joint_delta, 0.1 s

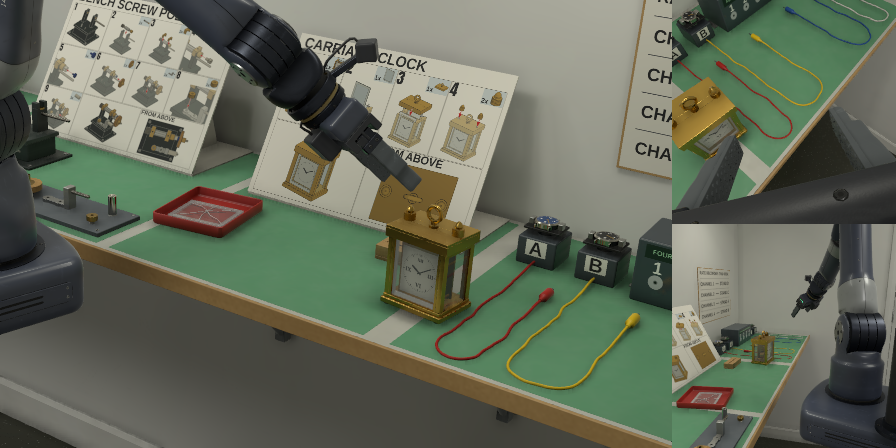R joints 57 23 101 57 19 93, 400 -413 250, 60 -44 -67, -41 -89 21, 78. Torso joints 587. Camera -561 -1279 697, 66 66 -37, 72 -69 6

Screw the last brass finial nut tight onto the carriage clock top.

done
